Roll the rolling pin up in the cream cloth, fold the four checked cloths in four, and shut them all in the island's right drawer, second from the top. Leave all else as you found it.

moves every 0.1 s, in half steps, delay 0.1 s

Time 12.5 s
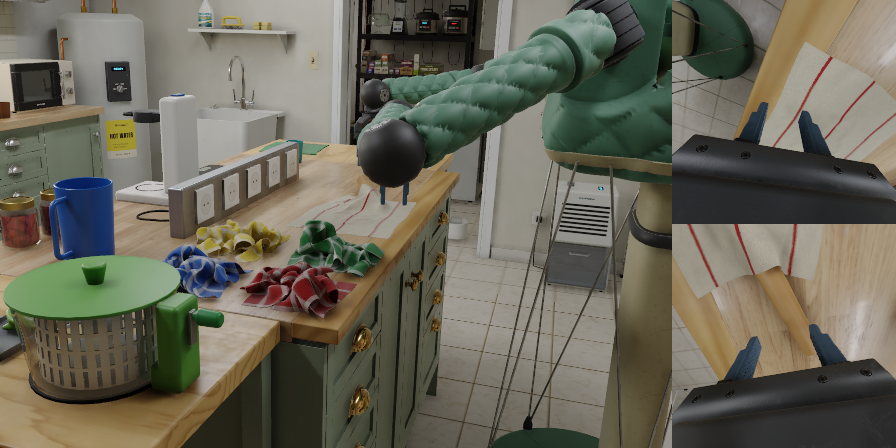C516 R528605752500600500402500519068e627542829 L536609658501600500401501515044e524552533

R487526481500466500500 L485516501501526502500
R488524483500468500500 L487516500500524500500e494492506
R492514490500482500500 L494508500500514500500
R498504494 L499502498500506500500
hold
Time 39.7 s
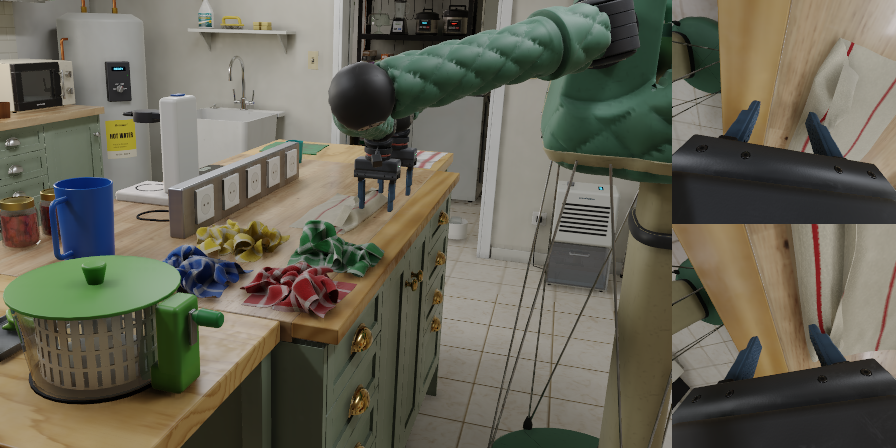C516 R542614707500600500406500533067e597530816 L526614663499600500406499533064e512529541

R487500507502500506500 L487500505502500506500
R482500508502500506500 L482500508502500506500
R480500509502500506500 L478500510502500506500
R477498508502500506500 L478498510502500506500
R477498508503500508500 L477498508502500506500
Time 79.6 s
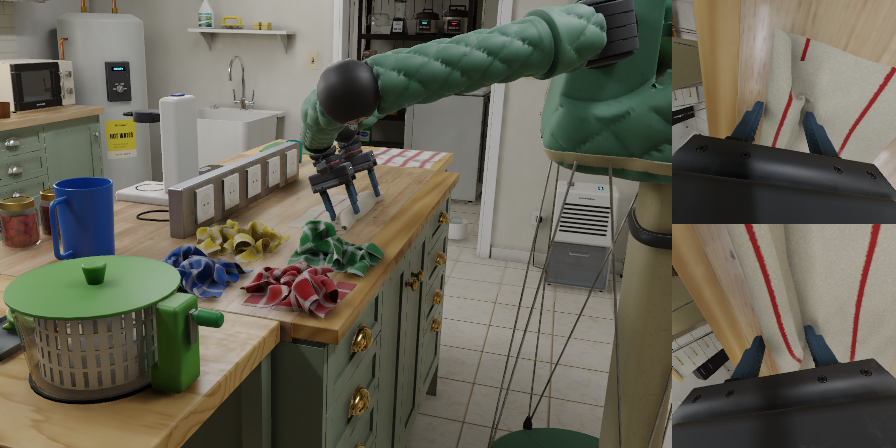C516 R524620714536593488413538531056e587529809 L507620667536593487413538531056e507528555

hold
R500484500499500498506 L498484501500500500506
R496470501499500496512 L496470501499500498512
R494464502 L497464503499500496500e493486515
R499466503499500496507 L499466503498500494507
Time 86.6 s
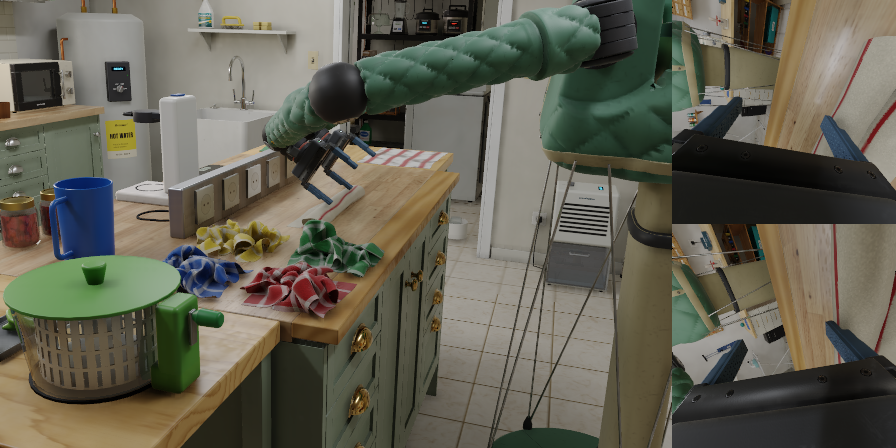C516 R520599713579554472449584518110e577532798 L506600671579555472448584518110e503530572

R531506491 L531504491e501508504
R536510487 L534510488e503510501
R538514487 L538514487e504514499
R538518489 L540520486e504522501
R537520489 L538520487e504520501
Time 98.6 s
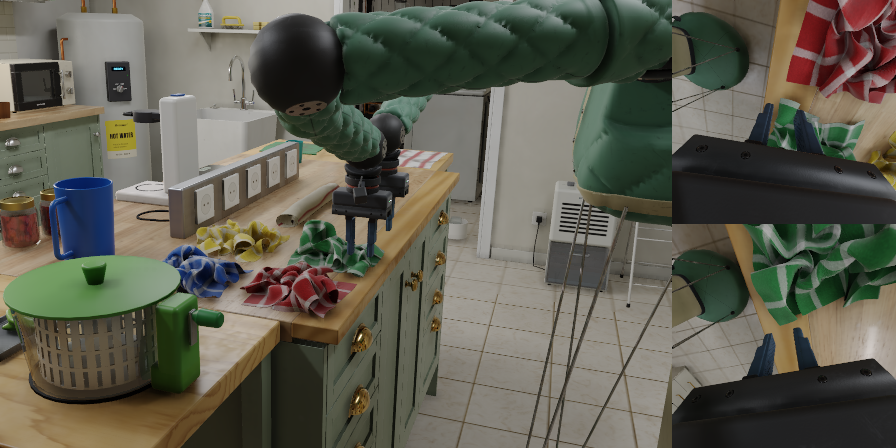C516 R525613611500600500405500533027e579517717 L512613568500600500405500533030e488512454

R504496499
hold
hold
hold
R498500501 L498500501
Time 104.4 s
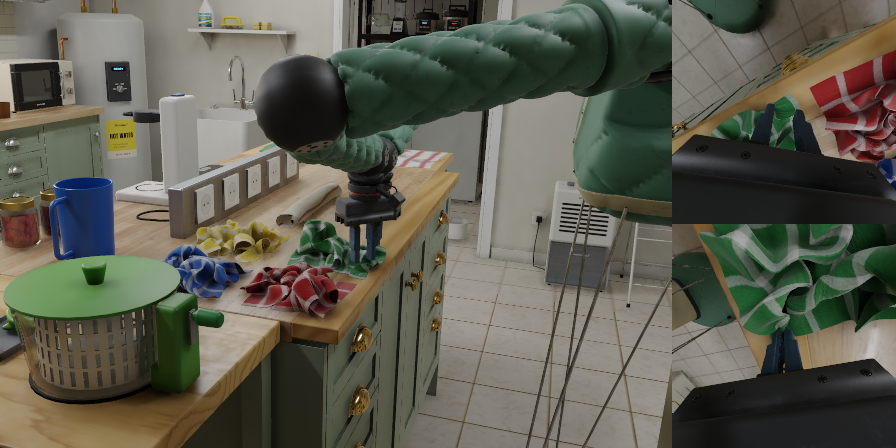C516 R522624610500600500406500533004e577523714 L514616571500600500415500448027e489523453

L503498501501462502500e501510504
L503500501501462502500
L503500501500462500500
L502502499500462500500
L501502502500462500500
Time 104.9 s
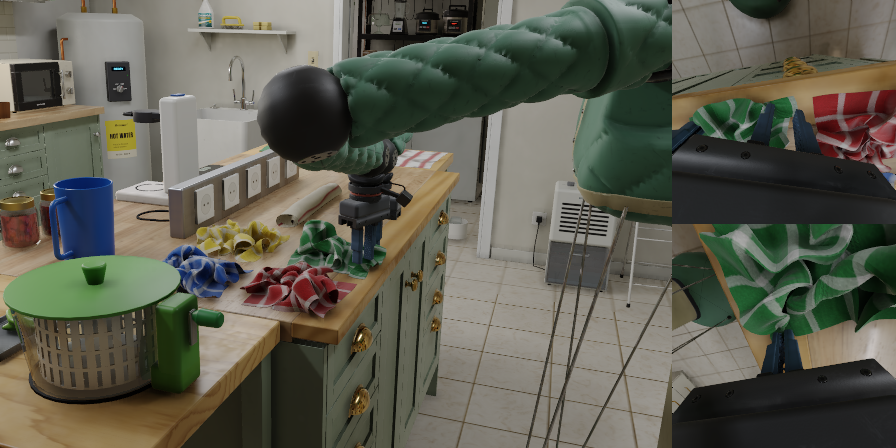C516 R522624610500600500406500533004e577523714 L514616571500600500437500422027e490526452

L501502502500462500500
L501504502500462500500e501514504
L500504500500466500500
L500500500500480500500
L502498499500492500500
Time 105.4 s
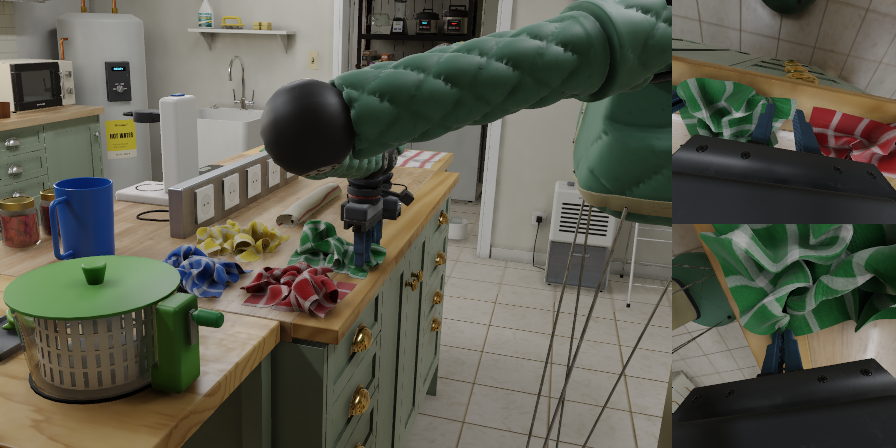C516 R522624610500600500406500533004e577523714 L513617571500600500466500406027e491530452

hold
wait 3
L504498501
hold
hold
hold
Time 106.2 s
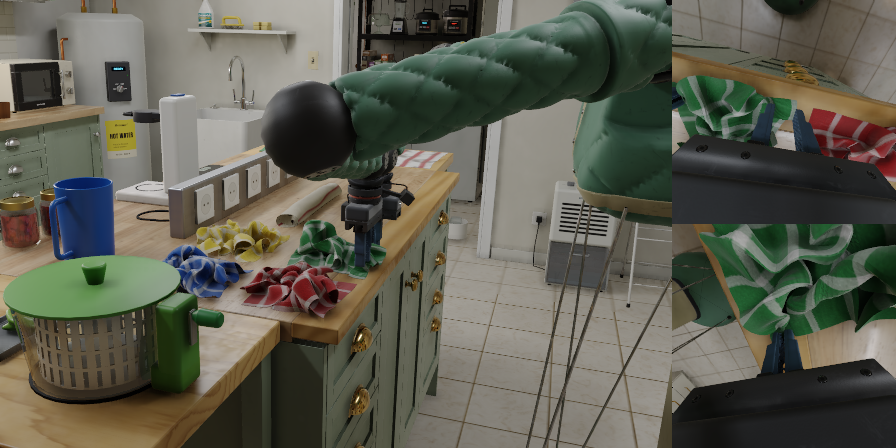C516 R522624610500600500406500533004e577523714 L513617571500600500467500406027e491531452

L504510499
L504522499500500500497
L503526497
L501520497
L502514499
L502508499
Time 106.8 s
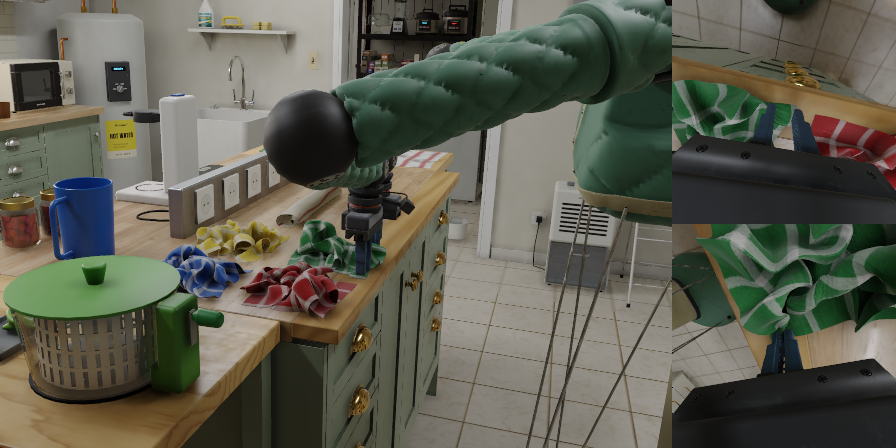C516 R522624610500600500406500533004e577523714 L514622571500600500467500406024e492534452

L504506499
L504504499
L502504499
L502506499
hold
hold
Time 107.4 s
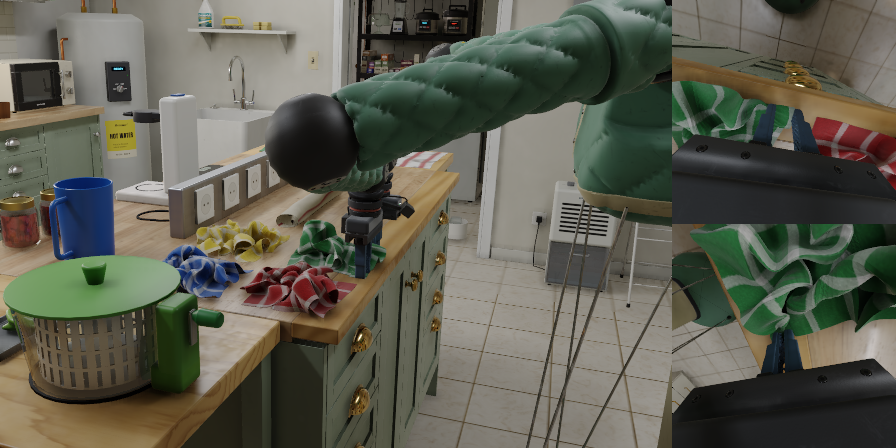C516 R522624610500600500406500533004e577523714 L514624571500600500467500406024e492535452

L504506499500500500495
hold
hold
hold
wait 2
L502504499498500501495
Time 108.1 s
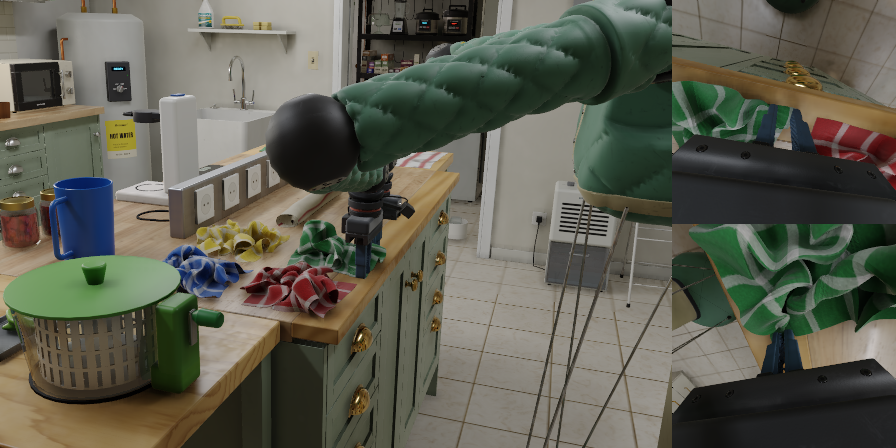C516 R522624610500600500406500533004e577523714 L514624571500600501467501406019e492535451

hold
hold
hold
L503506497500500500496
hold
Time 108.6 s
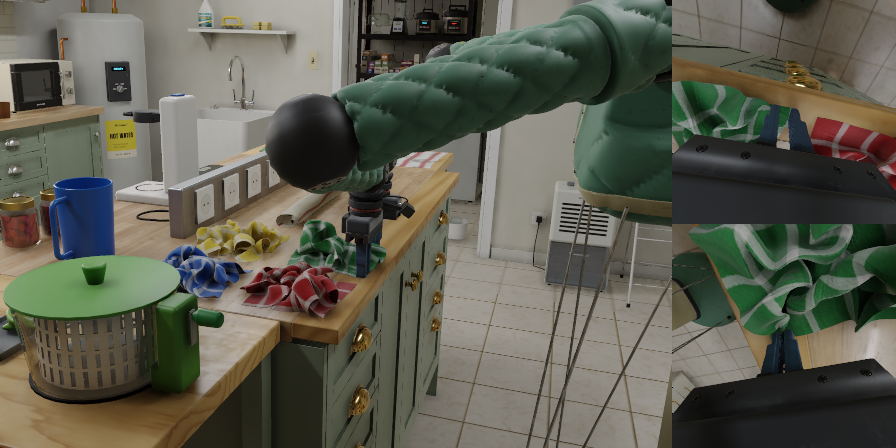C516 R522624610500600500406500533004e577523714 L514624571500600501467501406011e492535452

hold
hold
L501504497497500499497
hold
hold
hold
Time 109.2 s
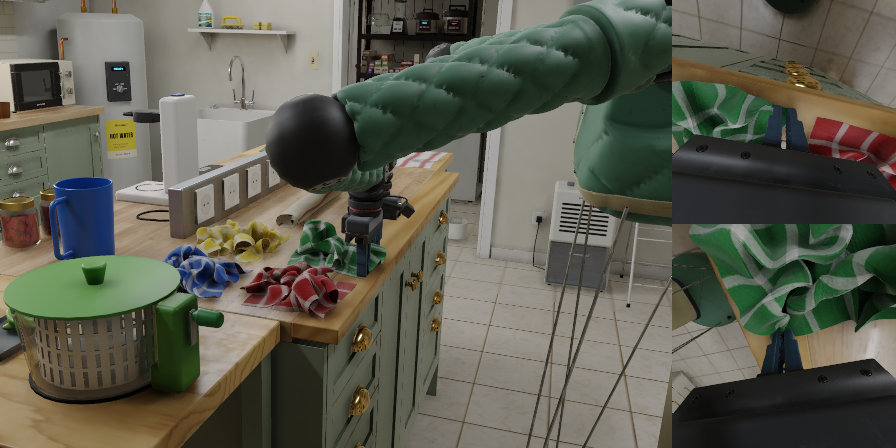C516 R522624610500600500406500533004e577523714 L514624571500600501467501406007e492535452

L503506497498500501497
hold
L501504497500500500507
hold
hold
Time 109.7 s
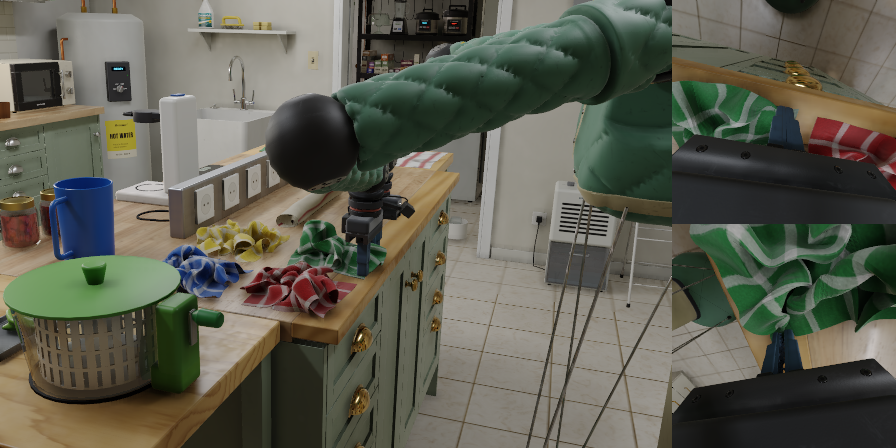C516 R522624610500600500406500533004e577523714 L514624571500600501467501406002e492535452

hold
L504506499498500501495
hold
hold
hold
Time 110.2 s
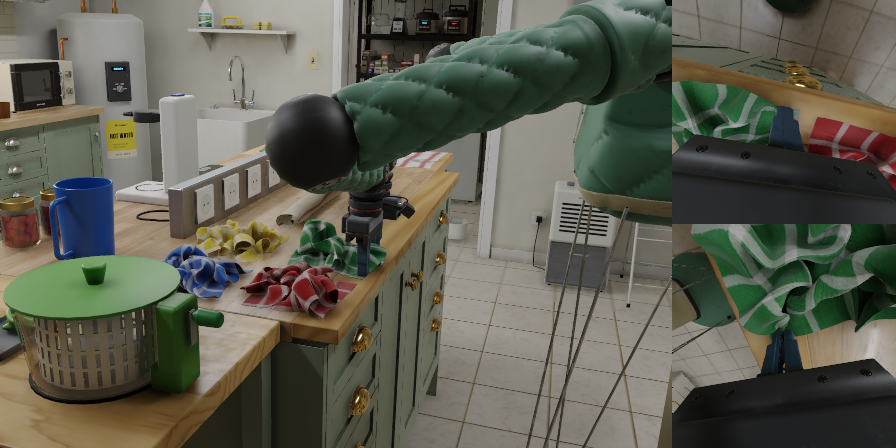C516 R522624610500600500406500533004e577523714 L514624571499600501467500406000e492535452

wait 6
L503498497
L502492495e497492503
L501490496
L501490496
L500494494
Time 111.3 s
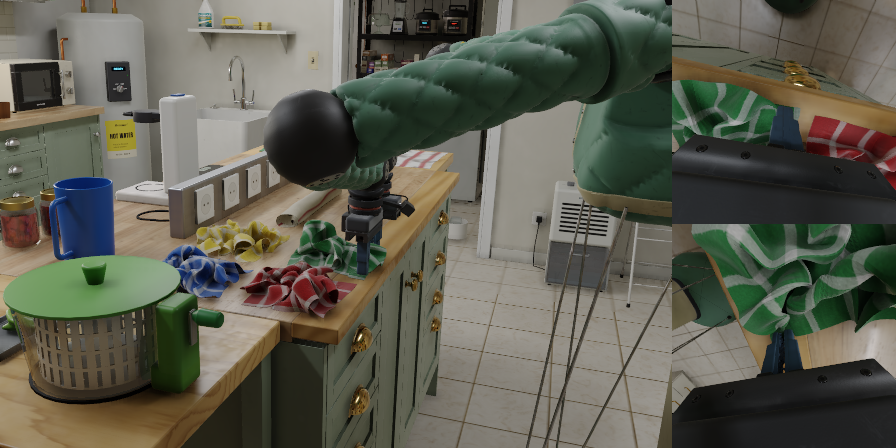C516 R522624610500600500406500533004e577523714 L514623571500600500467500406000e492533451

L499496490
L497498486
L498500488
L499500492
L501502496
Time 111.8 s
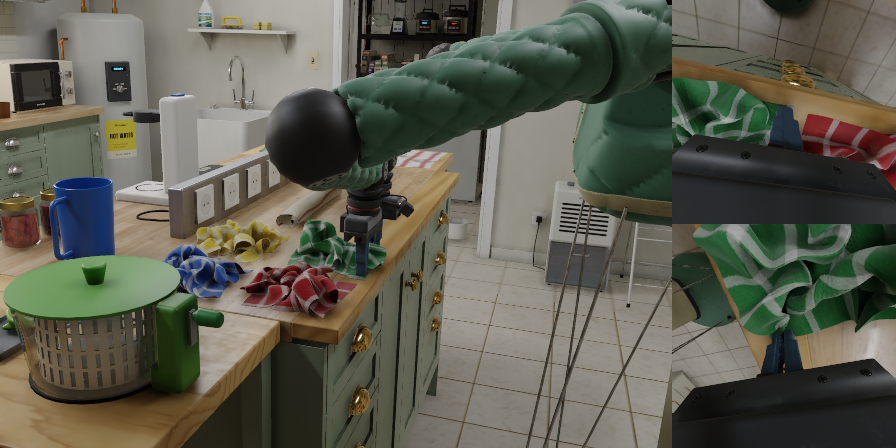C516 R522624610500600500406500533004e577523714 L513623568500600500467500406000e493533449

L501504497
L502506499
L502506499
L502506499
L502504499
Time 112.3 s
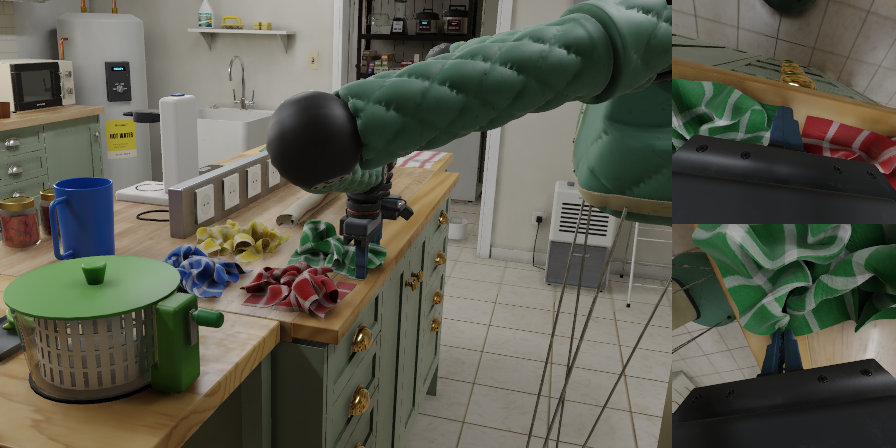C516 R522624610500600500406500533004e577523714 L513624568500600500467500406000e493533448

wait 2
R506494504
R508484510
R511482513
R512482515500500500495
R512490517
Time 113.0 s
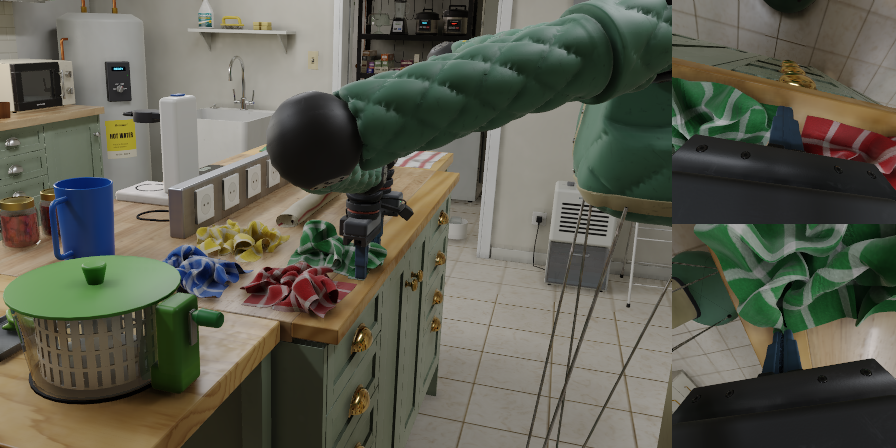C516 R523622612500600500406500533002e579522716 L513624568500600500467500406000e493533448

R510494518
R513498519
R514498523
R515498525
R515498525
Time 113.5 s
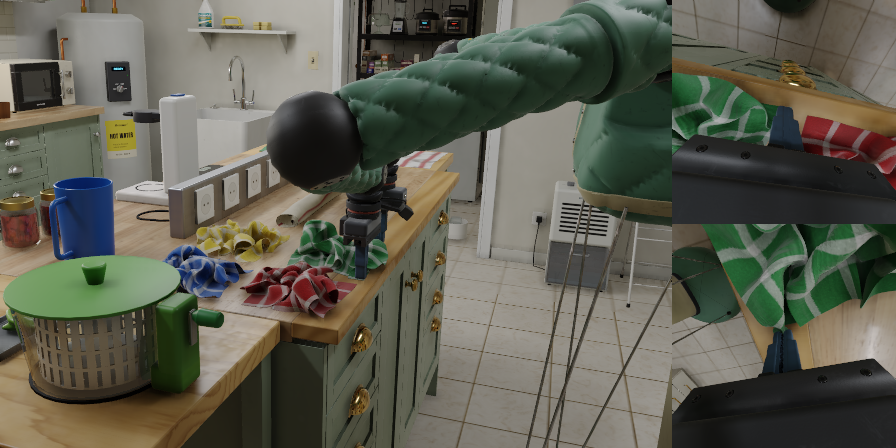C516 R526621618500600500406500533002e585521721 L513624568500600500467500406000e493533448

R516498528
R517498530
R517498530e522490514
R517498530
R511498520
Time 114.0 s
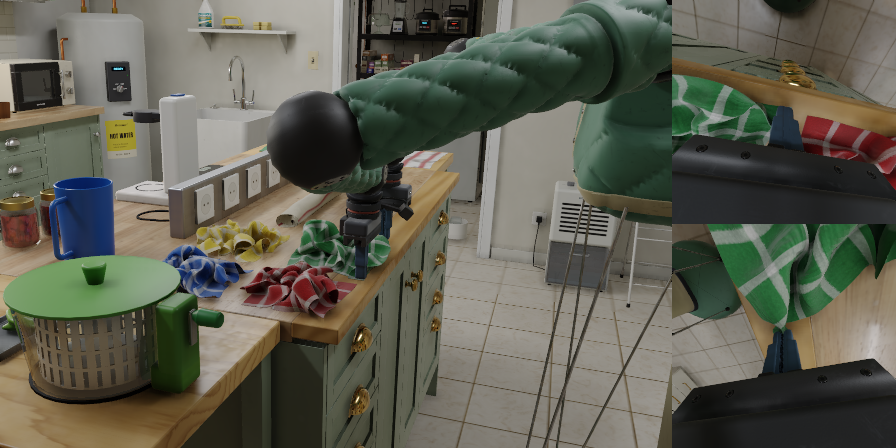C516 R529621625500600500406500533002e591519724 L513624568500600500467500406000e493533448

R506498506
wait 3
R502498499
L502502499
L502498499
L502494499
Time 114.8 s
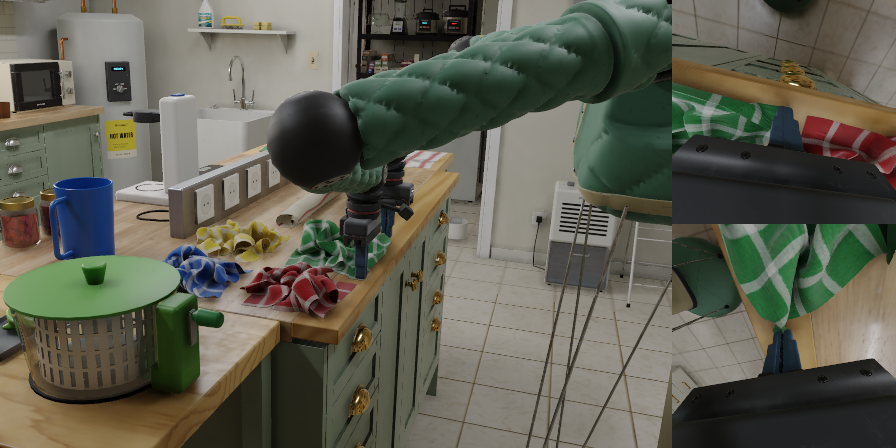C516 R530621628500600500406500533002e594518726 L513624568500600500467500406000e493533448

L503492501
R504498499 L503492503500500500510
R505498502 L506496504
R508500506 L507498508500500500519
R511500507 L508498512
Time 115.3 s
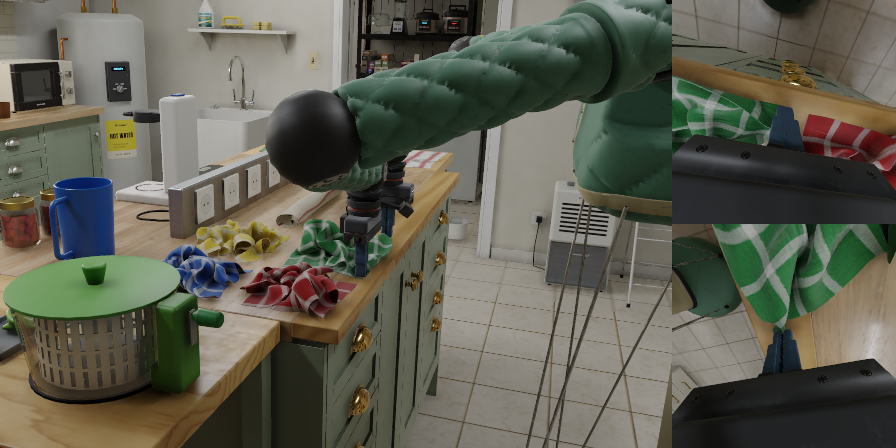C516 R531621628500600500406500533002e594518726 L513623568500600500467500406008e493533449

R511502509 L506498513500500500510
R509502508 L506498511
R506500504
L504498501
L504500499
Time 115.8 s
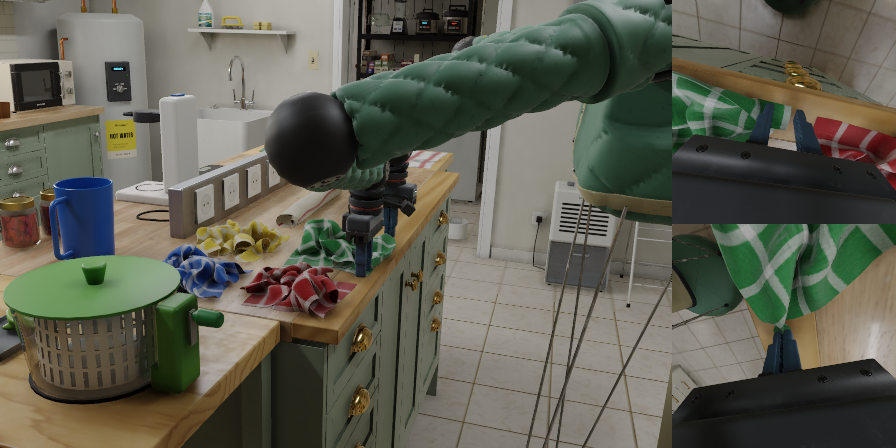C516 R533622630500600500406500533002e597518727 L514623571500600500467500406029e492534452

L502502499
L501504497
L501506497
L501506497
hold
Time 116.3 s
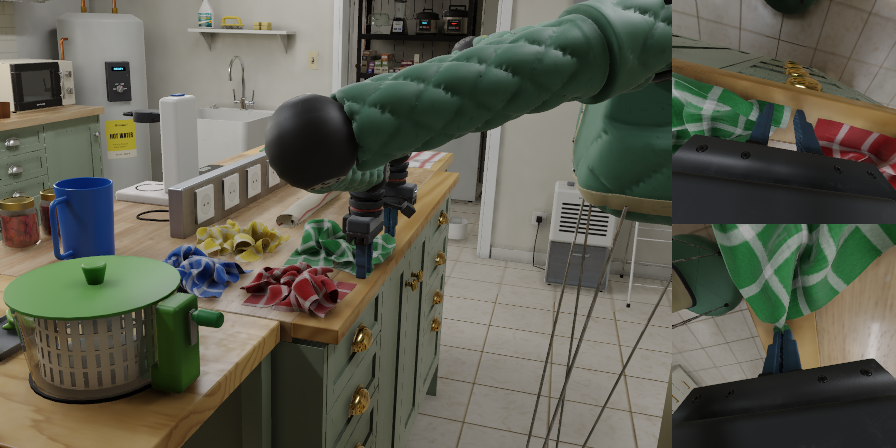C516 R533621630500600500406500533002e597518727 L514624572500600500467500406029e492535452

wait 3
R501498497
hold
hold
R501496497 L504504499500500500496
L504504499500500500492
L502504499
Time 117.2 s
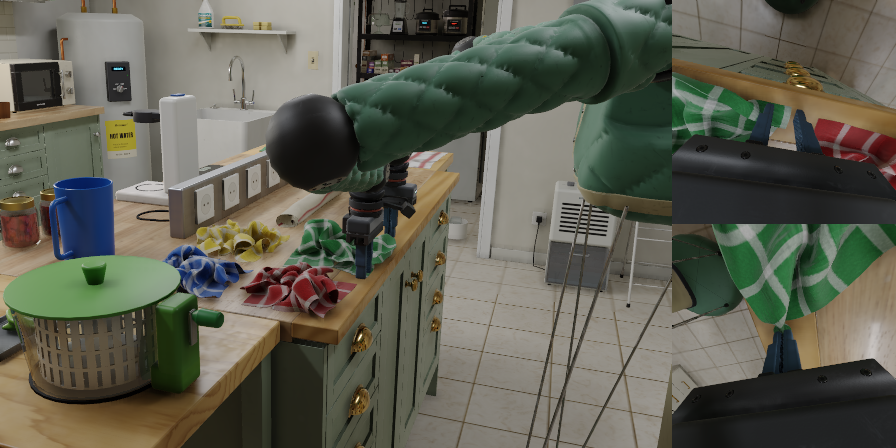C516 R533622630500600500406500533002e597518727 L514624572500600501467501406028e492535452

L502504499498500501493
L503504501e495500510
L504504501500500500495e496500514
L504504501
L504504501500500500496
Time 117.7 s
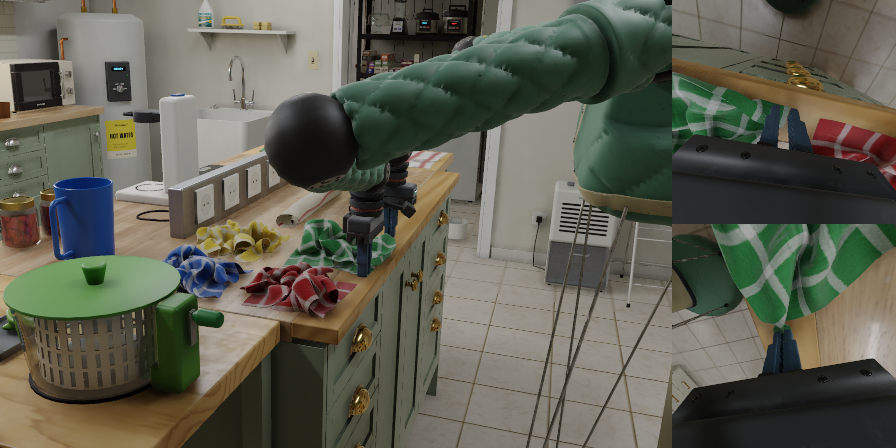C516 R533621630500600500406500533002e597518727 L514624572500600500467500406013e492534453

hold
L503504501500500500495
L503504501
L503506501
L503504501
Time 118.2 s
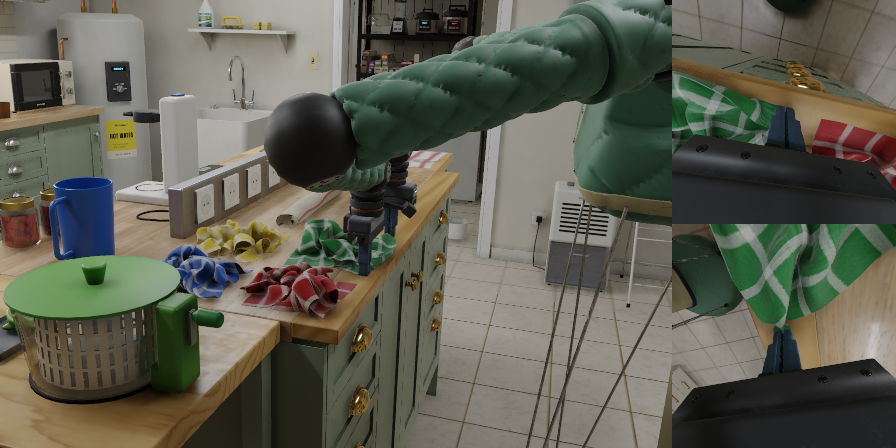C516 R533621630500600500406500533002e597518727 L515624573499600501467500406001e492534454

L504504501
L504504501
hold
hold
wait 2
R502494499 L502496499
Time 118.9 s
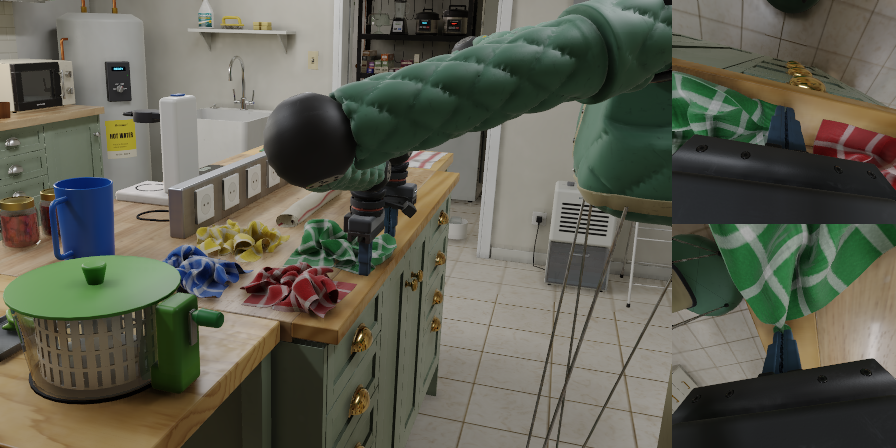C516 R533621630500600500406500533002e597518727 L515624573499600501467500406001e492535454

R502490499 L502486499
R503482501 L499474503
R501474502 L497464503500500500495
R501468504 L497458503
R501466504 L497456503499500498500
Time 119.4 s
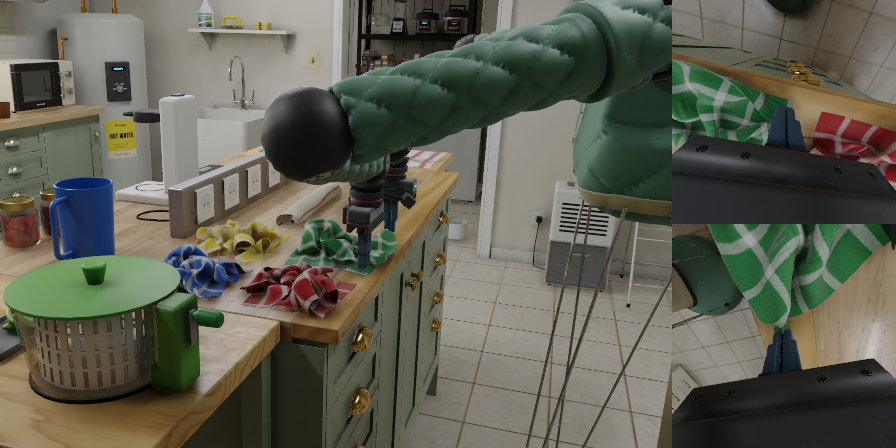C516 R532618631500600500406500533002e598517728 L514619574500600500467500406000e491533454

R498458505498500494500 L493452504498500494500e491474511
R492448509497500491500 L488442508497500491500e489468517
R487438513496500489500e494466502 L483434512497500491500e489464517
R492458509 L488456508498500494500e493482511
hold
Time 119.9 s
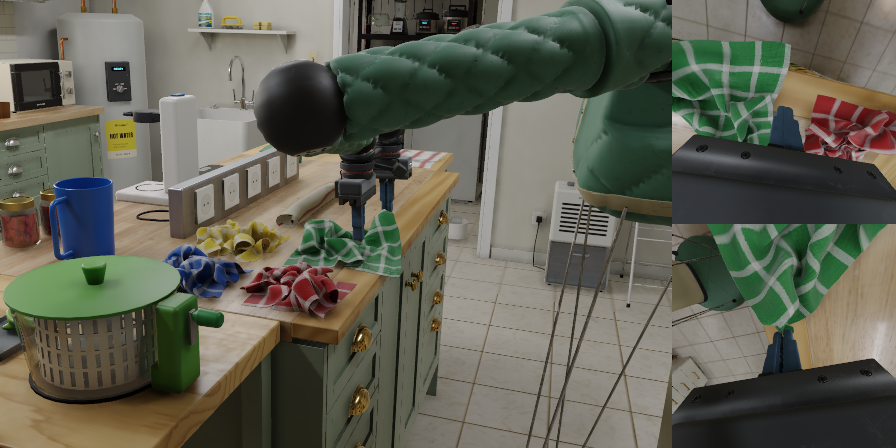C516 R530605634506600498406506533002e600509730 L511604577506600498467500406000e489524456

R503498497
hold
hold
hold
hold
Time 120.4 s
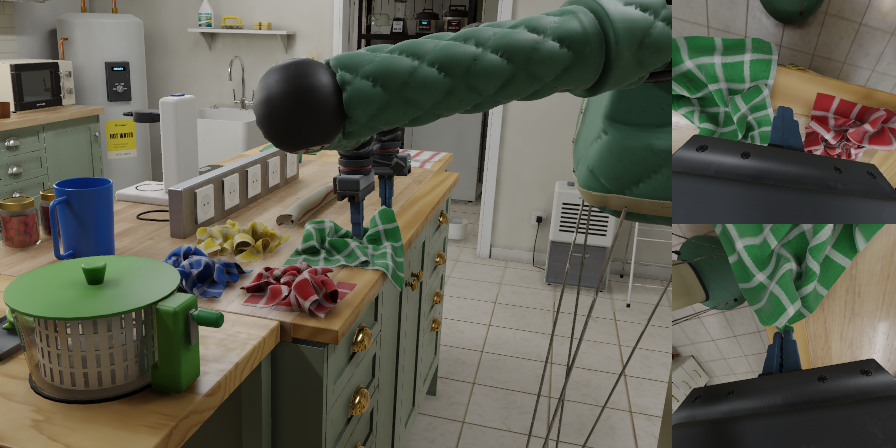C516 R530605634506600498406506533002e600509730 L511604577506600498467500406000e489524456

hold
hold
hold
R502504499 L506498500500516500500
R500510500501500502500 L511498502503532501500
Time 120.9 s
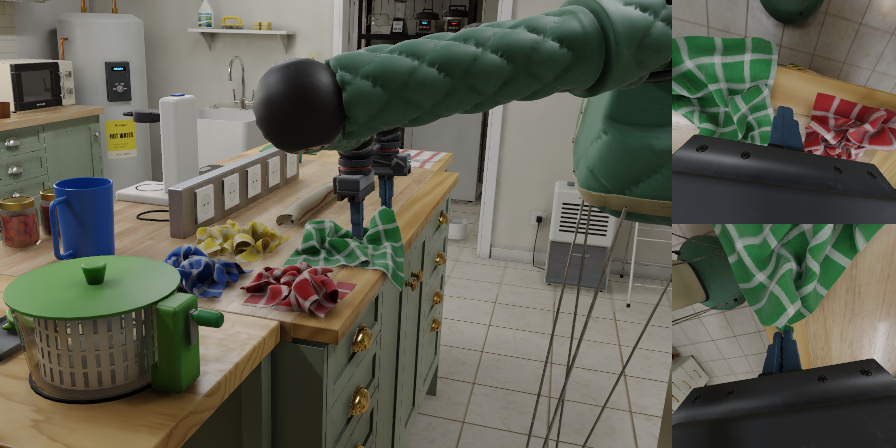C516 R530605634506600498406506533002e600509730 L511604577506600498463500407000e488524456

R498514501 L514498504503538501500
R497512499501500502500 L514500504501538502500
R497510499 L514502504501538502500
R497510499501500502500 L513502502503538501500e495492516
R499510498 L511502502503538501500
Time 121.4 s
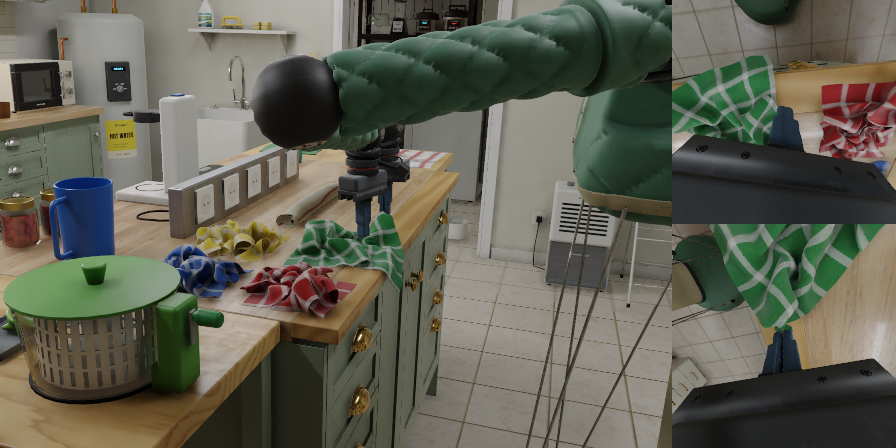C516 R530609634505600498406505533002e599511730 L514605578504600498436501423000e488523458

R499510498501500502500 L511502502503536501500
R499508498 L513504502502536499500
R499508498501500502500 L513504502500538500500
R499506498503500503500 L512506504501538502500
R500506500 L512506504503538501500
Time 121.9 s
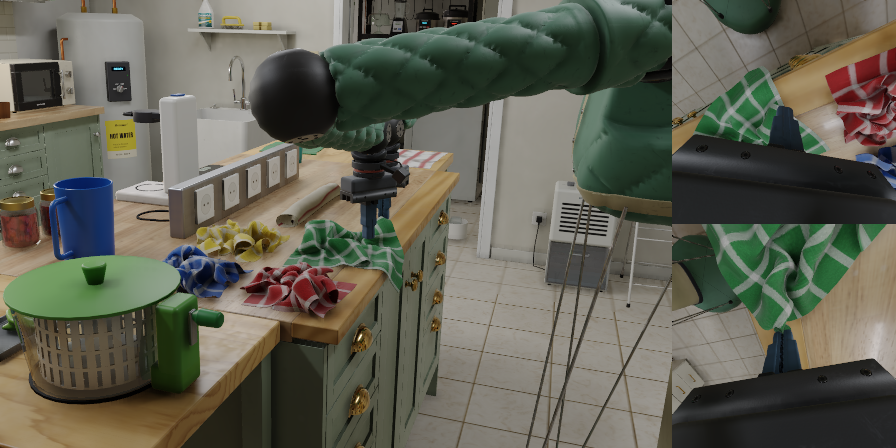C516 R529612634503600498406503533002e599513729 L517607579503600498414501449000e487522461

R499504498501500502500 L510506503503538501500
R499504498 L509506501503538501500e496494514
R499504498501500502500 L510508503503538501500
R499502498 L510506503503538501500
R499500498501500502500 L510508503501538502500
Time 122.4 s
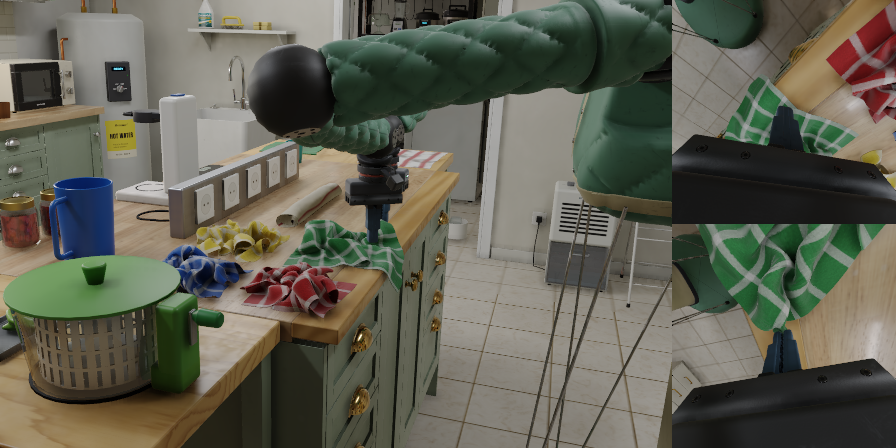C516 R528614635501600499406502533002e599514729 L519609581501600499402501482000e486521464

R501500497 L510510503501538502500
R501500497501500502500 L508512504503538501500
L507512502502536499500
L507516502500528500500e496500514
L510522503500520500500e497504522
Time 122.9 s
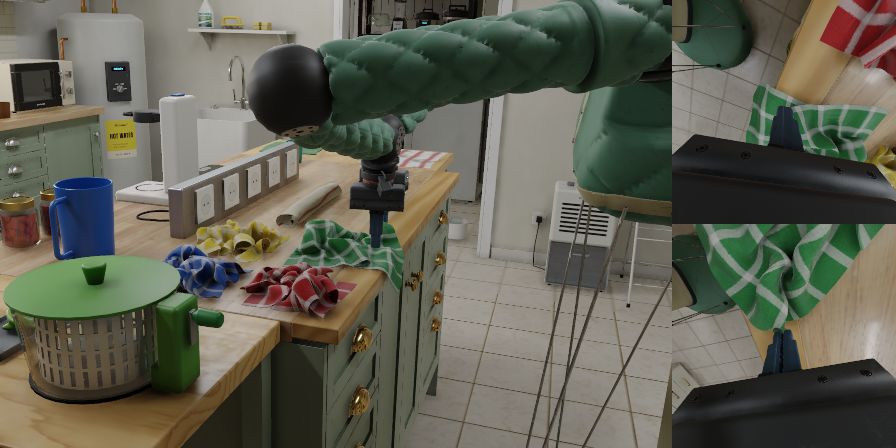C516 R528614635500600500406500533002e599514729 L521612582500600500401500516000e485521467

R501498497 L508528506500516500500
L508534504500516500500
L505532502501516502500
L504526501501514502500
L504518499500508500500
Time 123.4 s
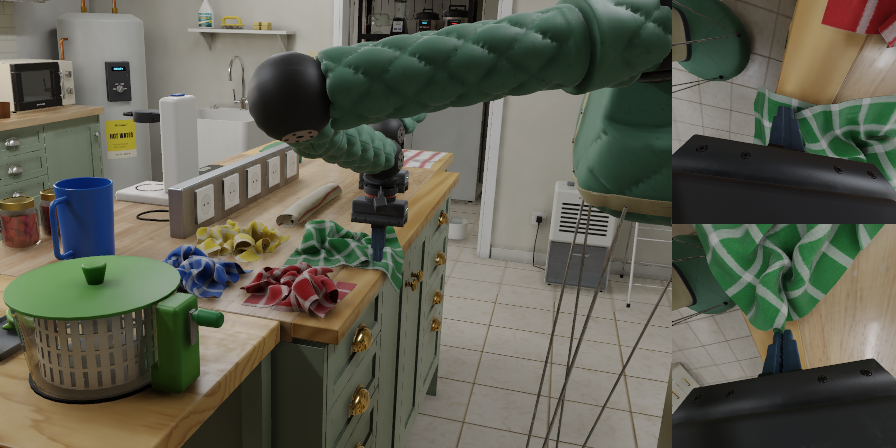C516 R528615635500600500406500533002e599514729 L522621584500600500405500531000e485523471

L503512497
L501508497
L501506497
L501504497
hold
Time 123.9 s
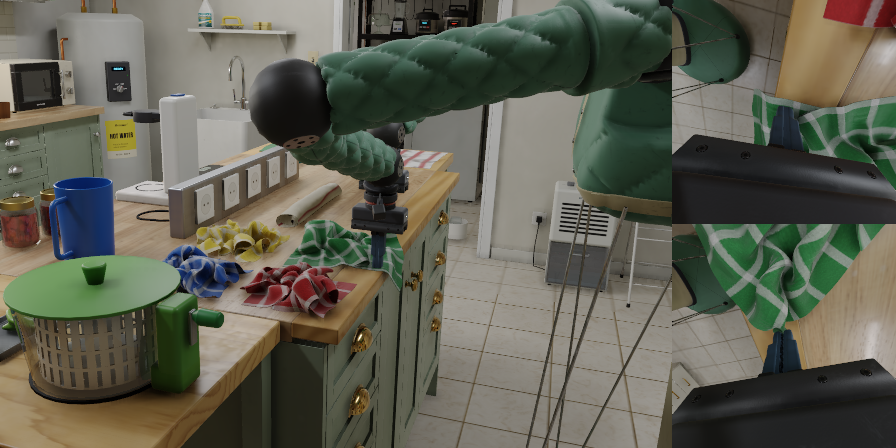C516 R528615635500600500406500533002e599514729 L522624584500600500406500533000e485525472

L502500499
hold
hold
hold
hold
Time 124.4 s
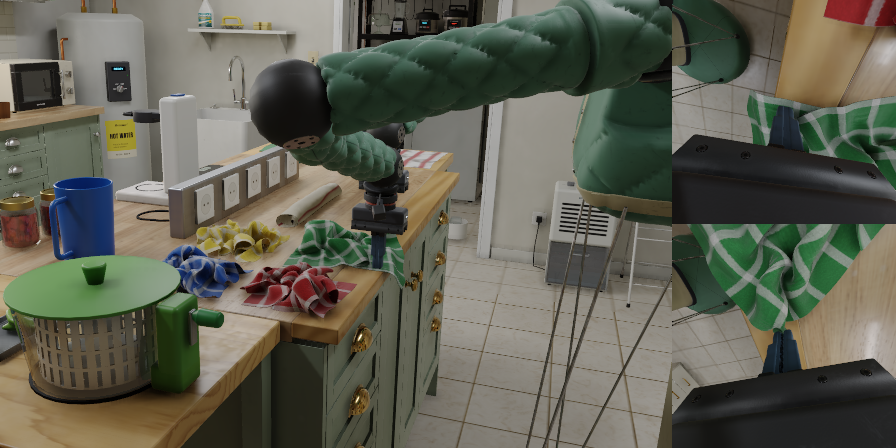C516 R528615635500600500406500533002e599514729 L522624584500600500406500533000e485525472

R502500499 L489500499
R500502500 L478500503
R498502501 L470500504
R498502501 L470500504
R498502501 L470500504
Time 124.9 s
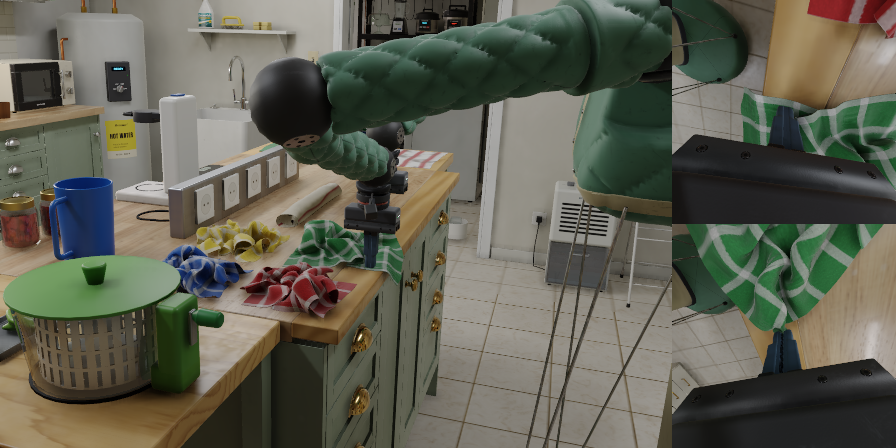C516 R528615635500600500406500533002e599515729 L518624585500600500406500533000e485525472

R500502500 L470500504
R500502500 L470500504e498494505
R498502501 L470500504
R498502501 L470500506
R498502501 L468500507
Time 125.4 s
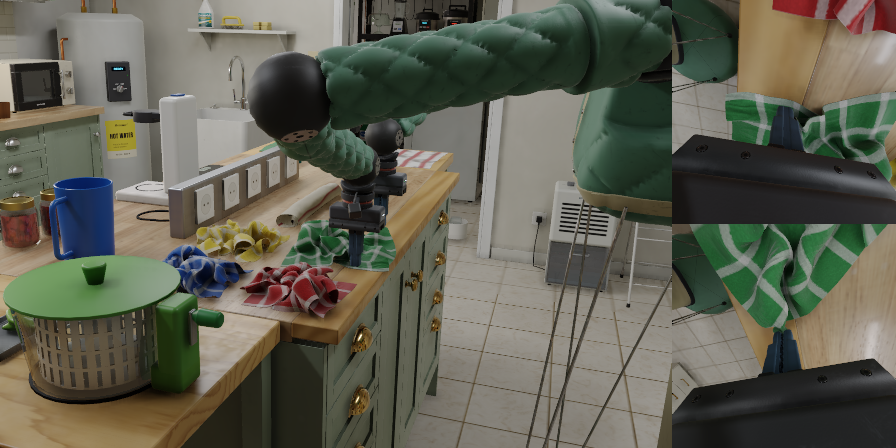C516 R527617636500600500406500533002e599515729 L509624587500600500406500533000e485523472

R498502501 L468500507
R498502501 L470500504
R500502500 L468500505
R500500500 L472498503
L484500501
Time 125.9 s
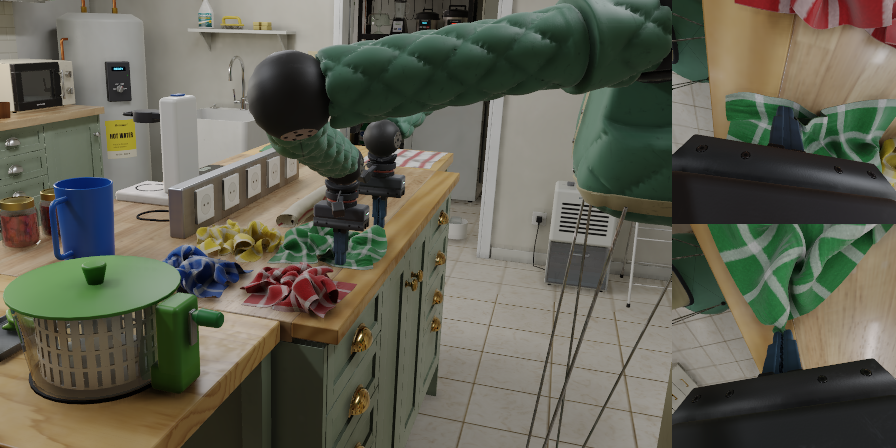C516 R526618637500600500406500533002e599516729 L501624589500600500406500533000e485523473

R502498499 L494500500
hold
hold
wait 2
L501488497
L501480497
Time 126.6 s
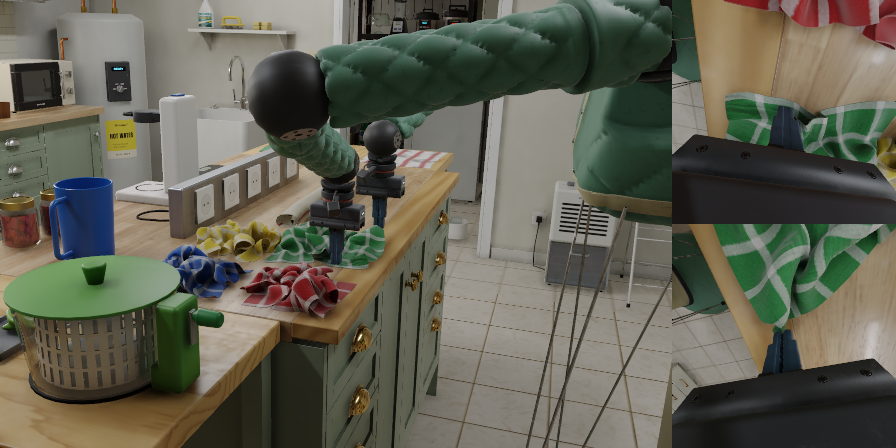C516 R526618637500600500406500533002e599516729 L500624589500600500406500533000e485523473

L502474495e497486499
L504476494
L504480494
L504484494500500500513
L508486491
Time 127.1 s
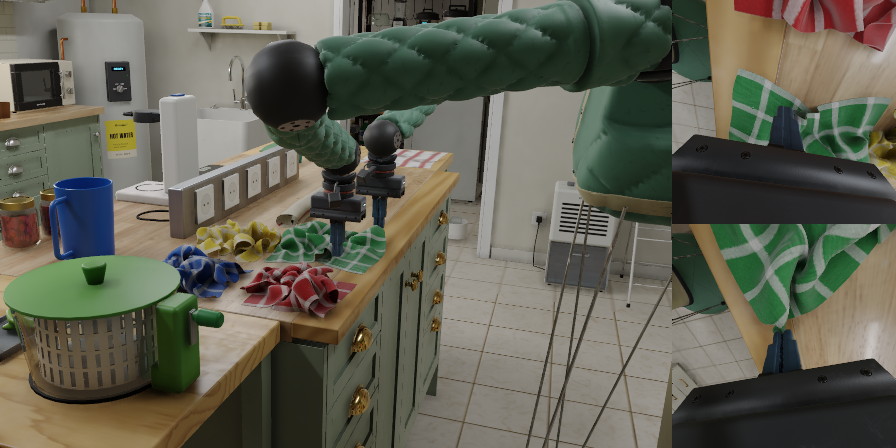C516 R526618637500600500406500533002e599516729 L501619589500600500406500533000e484519472

L513488487500500500525
L521490482
L529490480500500500513
L535492478
L536496477
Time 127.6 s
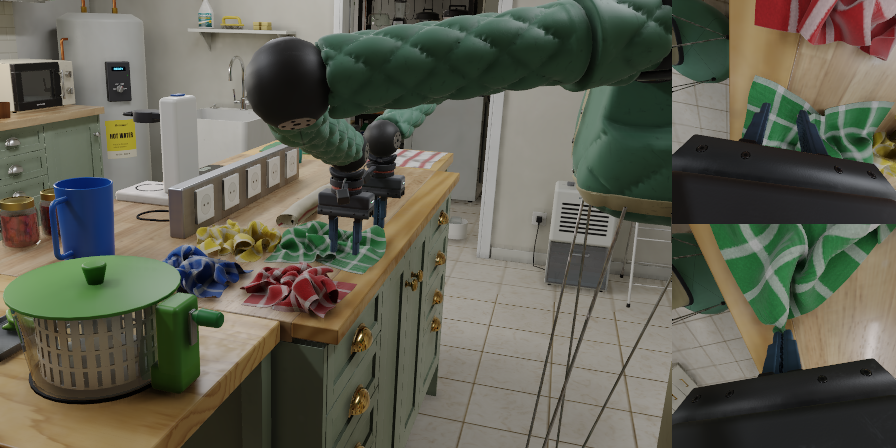C516 R526618637500600500406500533002e599516729 L506616584500600500406500533038e485518468

L525498485
L510498492
hold
hold
hold
hold
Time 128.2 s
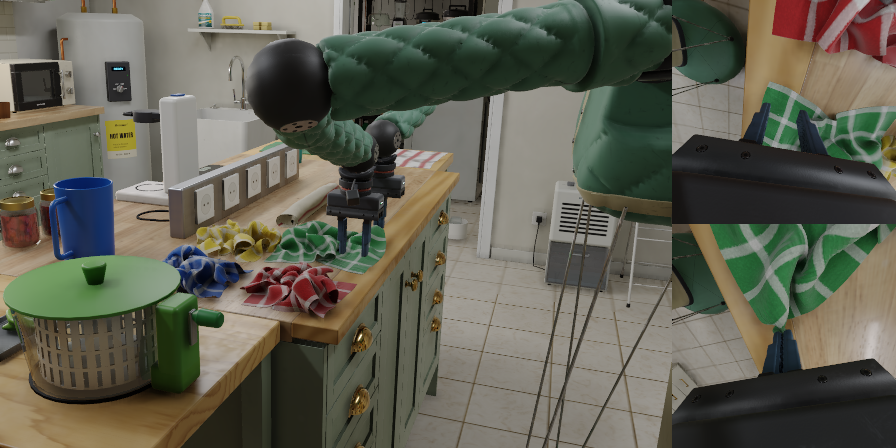C516 R526618637500600500406500533002e599516729 L509617583500600500406500533038e485519467

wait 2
L501508489e500502500
L499518484
L496522482
L497518484
L500516487
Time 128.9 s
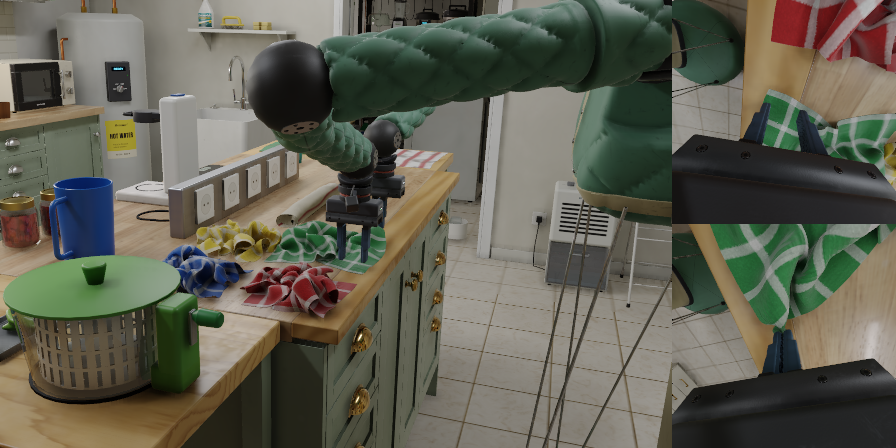C516 R526618637500600500406500533002e599516729 L509620581500600500406500533038e485520465

L502512493
L502510495
L501506497
L501504497
L502504499
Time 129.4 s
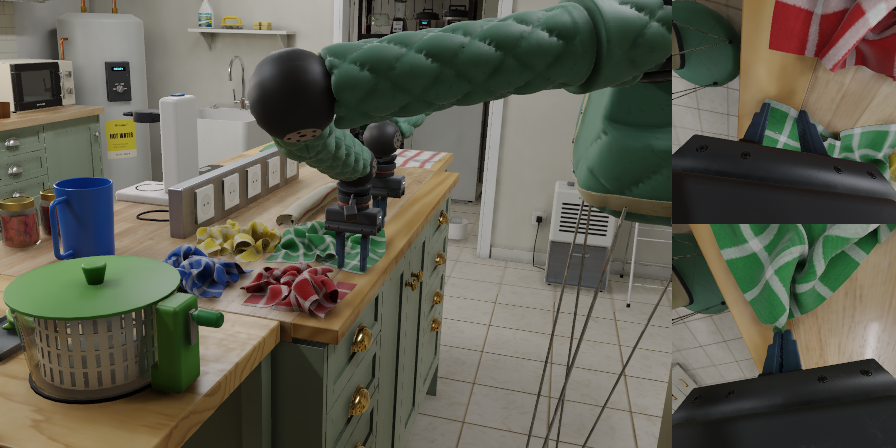C516 R526618637500600500406500533002e599516729 L508624579500600500406500533038e486522464

hold
L501500497
hold
hold
L501500497500500500494
hold
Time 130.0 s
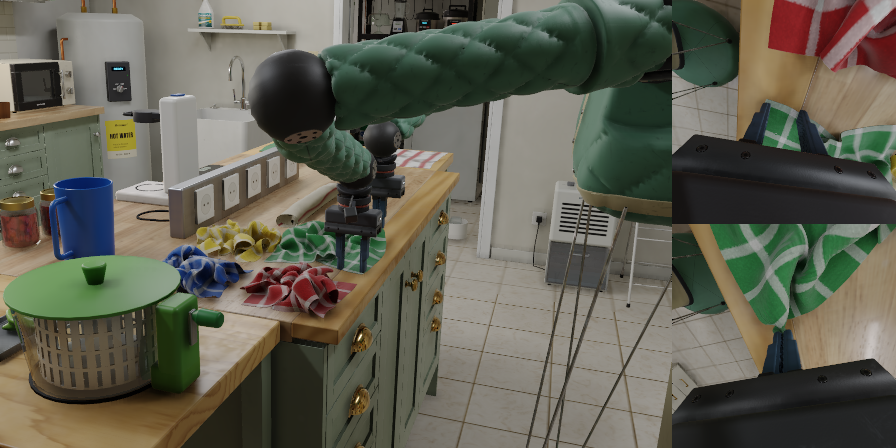C516 R526618637500600500406500533002e599516729 L508624579500600500406500533033e486522464

L499500498
hold
L501500497500500500497
hold
L499500498
